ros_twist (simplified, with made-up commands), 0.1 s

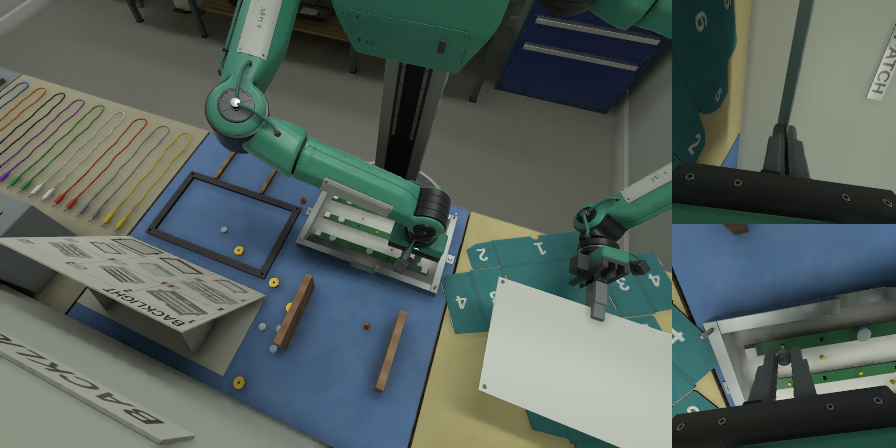R 441 150 812, 0 0 -100, 0 -100 0, 16. L 464 503 896, 100 0 0, 0 1 100, 1. Base. Camera 793 131 1549, -44 -21 -87, -38 93 -3

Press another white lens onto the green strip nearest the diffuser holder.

right_twist: {linear: {x: 0.000, y: 0.007, z: -0.058}, angular: {x: 0.00, y: 0.00, z: 0.00}}
right_gripper: {position: 0.000}
left_twist: {linear: {x: 0.000, y: 0.000, z: 0.000}, angular: {x: 0.00, y: 0.00, z: 0.00}}
left_gripper: {position: 0.000}
cmd_vel: {linear: {x: 0.000, y: 0.000}, angular: {z: 0.00}}
